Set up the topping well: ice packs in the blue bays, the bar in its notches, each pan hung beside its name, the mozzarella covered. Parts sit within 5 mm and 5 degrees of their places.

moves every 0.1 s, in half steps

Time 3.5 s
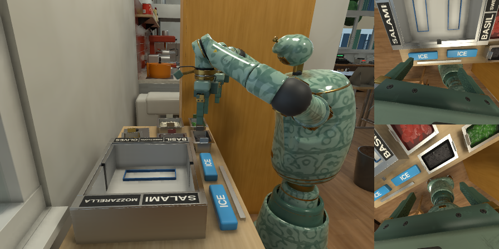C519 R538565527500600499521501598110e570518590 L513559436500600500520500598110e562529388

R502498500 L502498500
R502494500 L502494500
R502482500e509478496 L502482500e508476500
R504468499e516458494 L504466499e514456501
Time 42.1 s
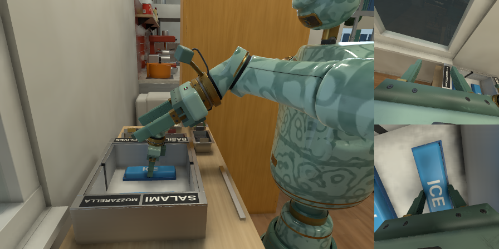C519 R463626459482598498493501600055e529540492 L476539356414550491489500599072e557513297

hold
hold
R502506500500500500517
hold
hold
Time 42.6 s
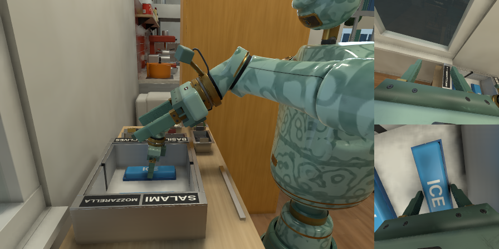C519 R463626459482598498493501600072e529540492 L476539356414550491489500599072e557513297

hold
hold
hold
R504470499502498500500
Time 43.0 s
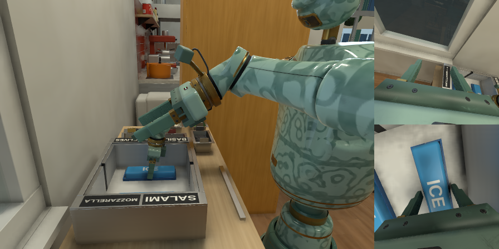C519 R463626459482598498493501600072e529540492 L476539356414550491489500599072e557513297

R510442500502494500497
R529428501500484498500
R550428497501472496500
R561436496503466497500e506436551
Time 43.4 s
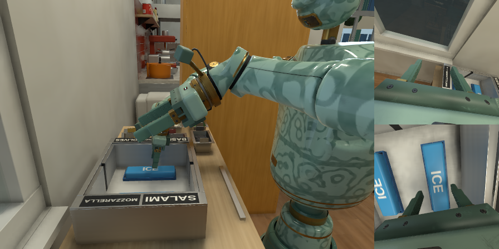C519 R467614458482598497484500599069e529528502 L476539356414550491489500599072e557513297

R564448497503464495496e510444544
R564452497501464494500
R564452497501464494497
R566452497501462494500
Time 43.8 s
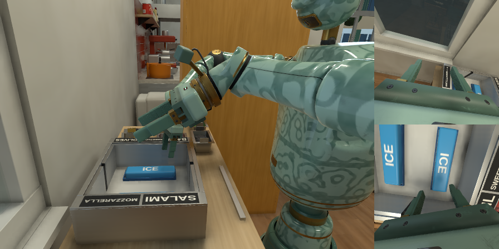C519 R481603457485599494458499591062e531517511 L476539356414550491489500599072e557513297

R567456495501462496500
R565468495501464496500
R565480495501464496495
R567492495501462496500
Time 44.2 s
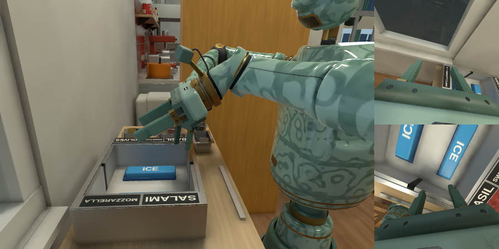C519 R497595456490599491432499573057e535512518 L476539356414550491489500599072e557513297

R567496495500462498500
R564498497499462498500
R564498497499464498495
R567500495499464498500
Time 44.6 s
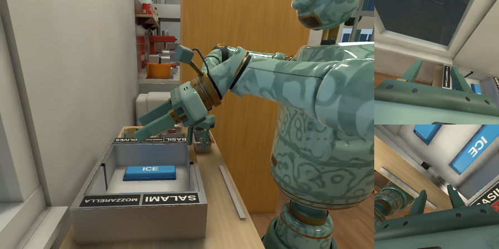C519 R510594455493599489416500554051e537512524 L476539356414550491489500599072e557513297

R565502495498464500500
R565516495498462500500e505512512
R565532495498464500495e501520506
R565544495496466499500
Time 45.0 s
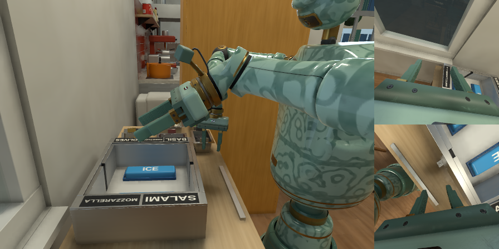C519 R526598454497599486403500525047e539515526 L476539356414550491489500599072e557513297

R561550496496468499500
R550544496498472500500
R546540497498474500500
R538532497498480500500
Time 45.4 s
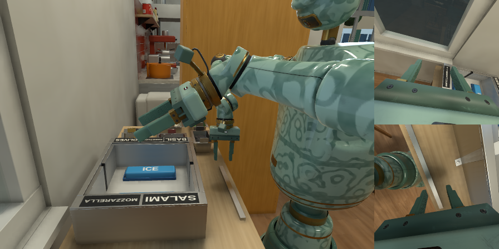C519 R537608453500599484400501503047e538524527 L476539356414550491489500599072e557513297

R529524499498486501497
R521516499498490501500
R513510499498492500500
R506506499
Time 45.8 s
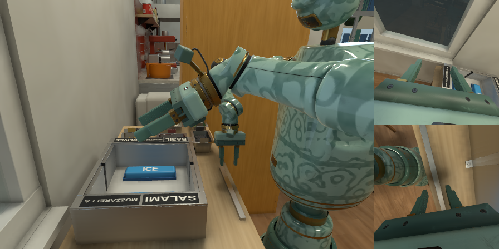C519 R542612453501598483400500495044e539528527 L476539356414550491489500599072e557513297

R502502500
hold
hold
hold
R500526500
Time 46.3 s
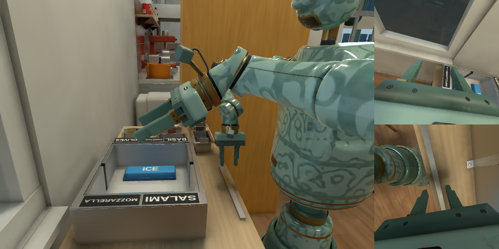C519 R542613453502598482400501494044e539528527 L476539356414550491489500599072e557513297

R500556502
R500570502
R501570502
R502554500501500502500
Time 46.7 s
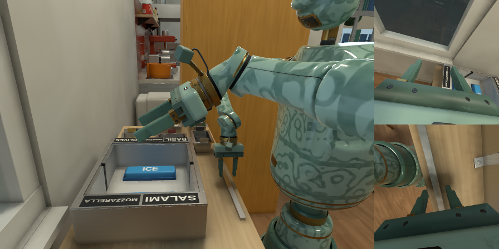C519 R542625453502598483400501493044e539539525 L476539356414550491489500599072e557513297

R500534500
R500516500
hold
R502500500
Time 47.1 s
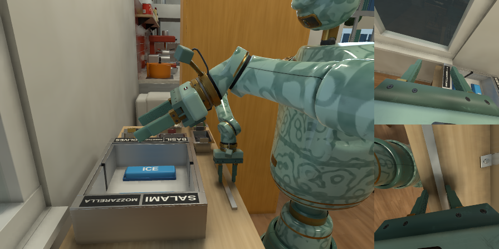C519 R541632453501599483400500494044e539542524 L476539356414550491489500599072e557513297

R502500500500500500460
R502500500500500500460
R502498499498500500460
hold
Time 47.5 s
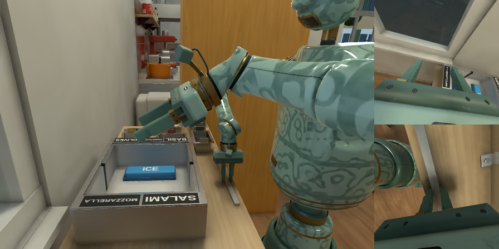C519 R542632453501599483400500493019e540542525 L476539356414550491489500599072e557513297

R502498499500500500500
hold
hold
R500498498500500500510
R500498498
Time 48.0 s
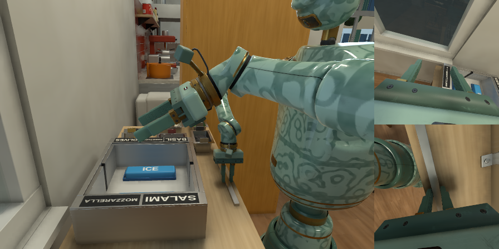C519 R542632453501599483400500493021e539543525 L476539356414550491489500599072e557513297

hold
hold
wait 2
R501472504500500500503
R501444513500500500509
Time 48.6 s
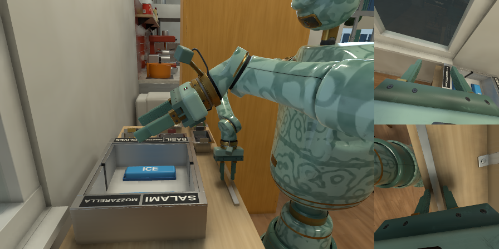C519 R542628454501599483400500493038e539541525 L476539356414550491489500599072e557513297

R500438527500498500500
R499442537500498498505
R499452537
R499464531500498500500
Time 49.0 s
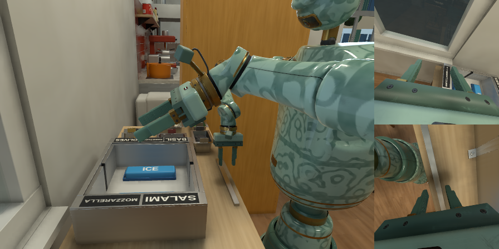C519 R542617460501599483400500493043e543530533 L476539356414550491489500599072e557513297

R499476522
R500484516
R500492508
hold
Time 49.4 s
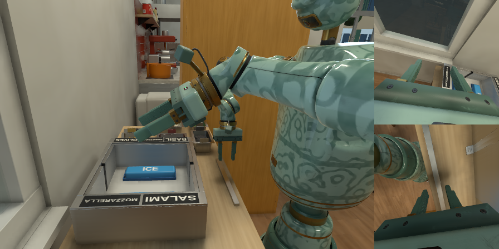C519 R542613464501598483400500492043e546527537 L476539356414550491489500599072e557513297

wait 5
R502500500
hold
hold
hold
R497526512
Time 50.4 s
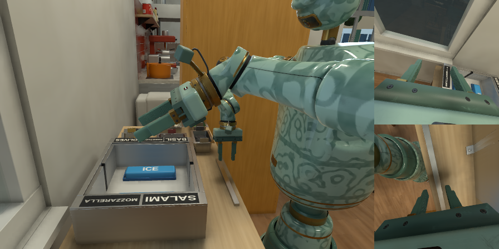C519 R542613464502599483400500492043e546527537 L476539356414550491489500599072e557513297

R496554524
R497568528498502500500
R496568526
R498554516
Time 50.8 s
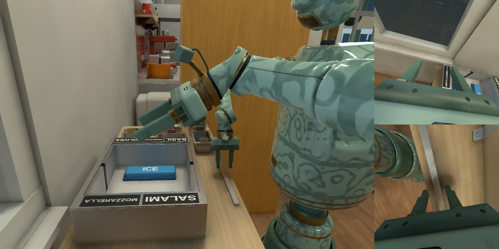C519 R540627469502598482400501493043e549536539 L476539356414550491489500599072e557513297

R501536504
R502518500
hold
hold
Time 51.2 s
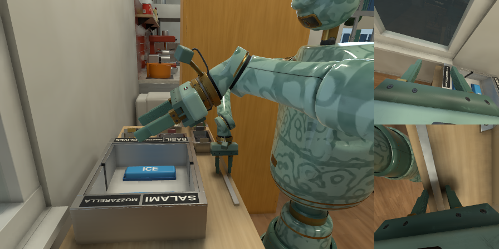C519 R541632470502598482400500493043e550539539 L476539356414550491489500599072e557513297

R500498500500500500460
R500500500500500500460
R500500498500500500462
hold
hold
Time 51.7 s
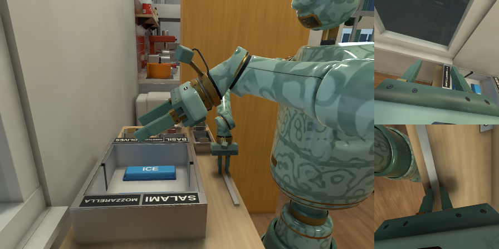C519 R540632470502598482400500493018e549539539 L476539356414550491489500599072e557513297

hold
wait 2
R496472499500502500500
R493440496502506500500
R483416492502512499500
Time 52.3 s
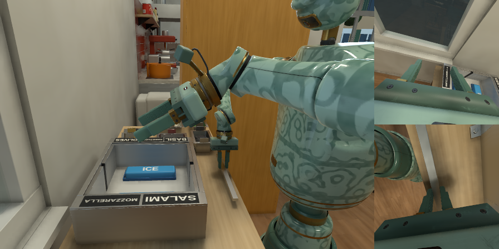C519 R539624469501599483400500496018e549535540 L476539356414550491489500599072e557513297

R472400487502518499500e489428495
R466394486502522499500e490420491
R467396484502522499500e494422492
R465402481500524498500e495430486
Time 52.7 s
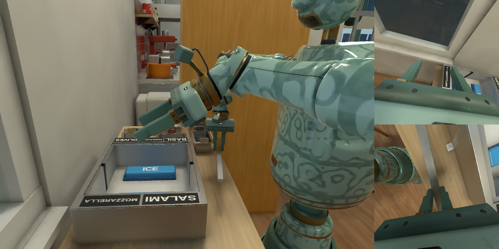C519 R533604467499599485401501510018e547519538 L476539356414550491489500599072e557513297

R463416481502526499500e491436477
R456448477502530500500
R451480474502534500500
R449496471500536500500
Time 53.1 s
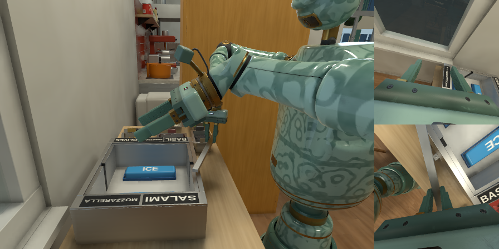C519 R522592461496599487407501536018e544509532 L476539356414550491489500599072e557513297

R449500471500536500500
R449502473502536500500
R449502473501534502500
R451502474500534502500
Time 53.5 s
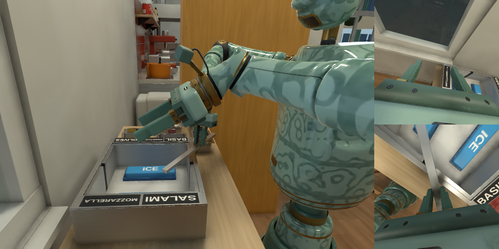C519 R511593455493599490420501561018e538508522 L476539356414550491489500599072e557513297

R451502474500536502500
R449500473500536502500
R449500473500536502500
R449502473499536504500
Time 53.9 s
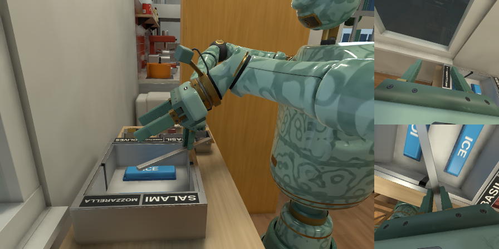C519 R499593449491599493441500581018e533508513 L476539356414550491489500599072e557513297

R451502474499536504500
R451500474499534504500
R451500474499534504500
R450502476499534506500
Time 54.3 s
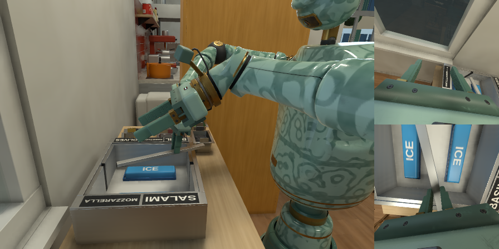C519 R488594443487599496465500594018e530510502 L476539356414550491489500599072e557513297

R454502477499532506500
R461500481499528504500
R467500484497524503500
R472500487497518503500
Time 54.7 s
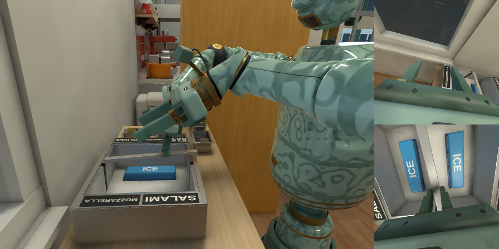C519 R480595439485599497483500599018e528512494 L476539356414550491489500599072e557513297

R478498489499514504500e498498473
R485498492499512504500
R491496494500508502500
R497498497
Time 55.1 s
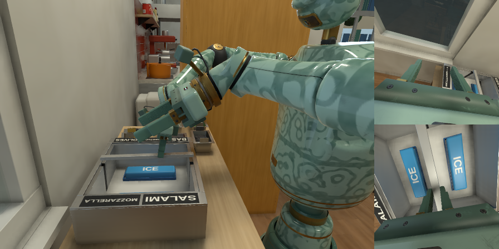C519 R477595437484599498492500600018e528512489 L476539356414550491489500599072e557513297

hold
hold
R501498502500500502500
hold
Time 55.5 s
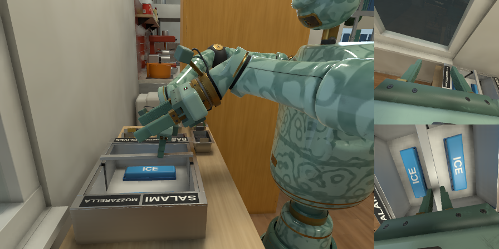C519 R476595438483599498493501600018e528512489 L476539356414550491489500599072e557513297

hold
hold
R500516498501500502500
R500534498501502502500
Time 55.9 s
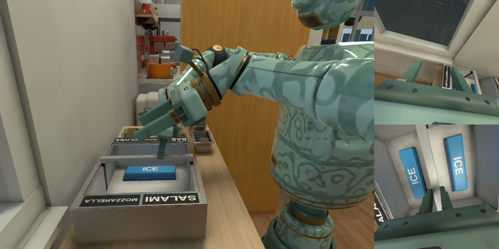C519 R476598437483598499493500600018e528513489 L476539356414550491489500599072e557513297

R500536500
R500528500
R502524500
R504522499
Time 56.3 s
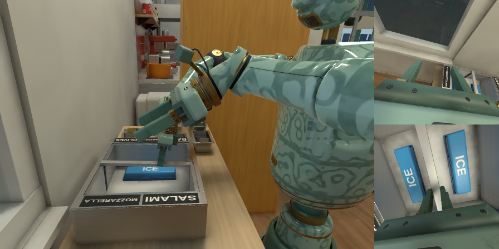C519 R476603437481598499494500600019e527518487 L476539356414550491489500599072e557513297

R502514500
hold
hold
hold
R508510502
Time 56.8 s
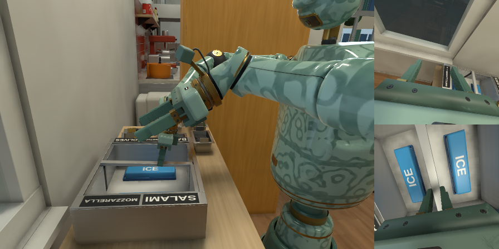C519 R476603437481598499494500600018e527518487 L476539356414550491489500599072e557513297

R510508500
R510508500
R508510502
R504510499500498498500
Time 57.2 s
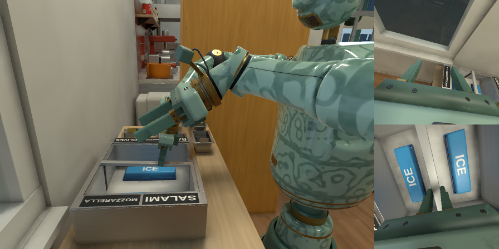C519 R477603437481598499494500600018e527517488 L476539356414550491489500599072e557513297

R503512497500496498500
R503512497500494498500
R502504499500498500500
R501504504500502500500
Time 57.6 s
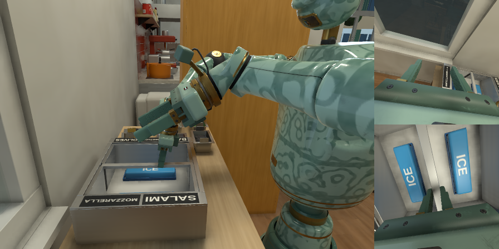C519 R477605437482598499493500600019e527519488 L476539356414550491489500599072e557513297

R502504509500506500500
R502506509
hold
R501506502
R502508500502500499500
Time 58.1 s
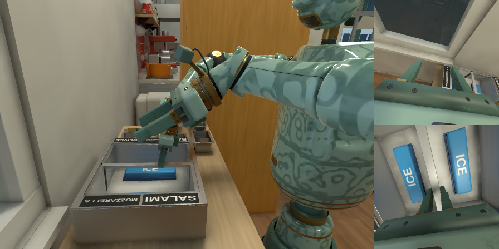C519 R477605437482598499494500600018e527518488 L476539356414550491489500599072e557513297

hold
hold
hold
R503508503
R507506504
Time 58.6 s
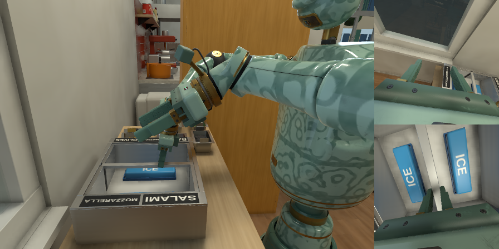C519 R477605437481598499494500600018e527519488 L476539356414550491489500599072e557513297

R508508502
R508510502500498498500
R504510499500496498500
R503510497
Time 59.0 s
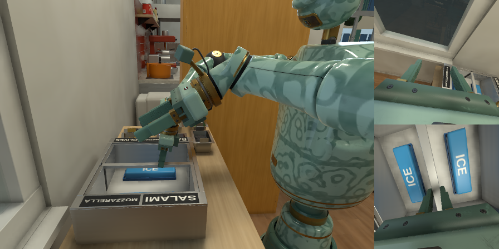C519 R477605437481598499493500600019e527519488 L476539356414550491489500599072e557513297

R503510497500496498500
R502510499
R503510503500502498500
R502510509500506498500
hold
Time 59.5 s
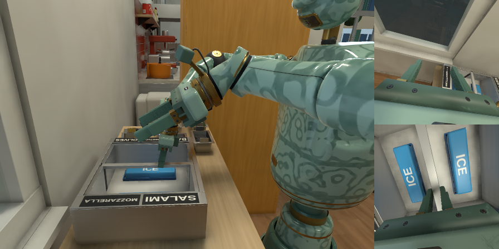C519 R477605437481598499494500600019e527519488 L476539356414550491489500599072e557513297

hold
R501510504500502498500
R501510502500500498500
R502510500
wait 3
R501510502500498498518
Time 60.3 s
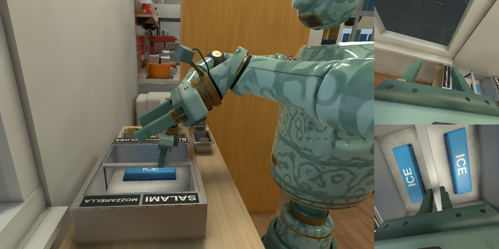C519 R477605437481598499494500600018e527519488 L476539356414550491489500599072e557513297

hold
hold
hold
hold
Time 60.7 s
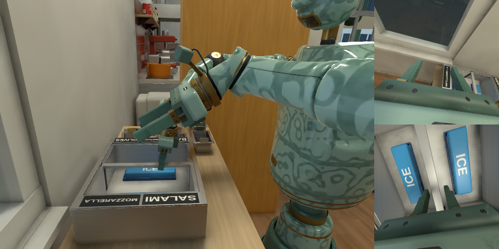C519 R477606438482598499493500600036e527520488 L476539356414550491489500599072e557513297

hold
hold
R501474502
R504448511
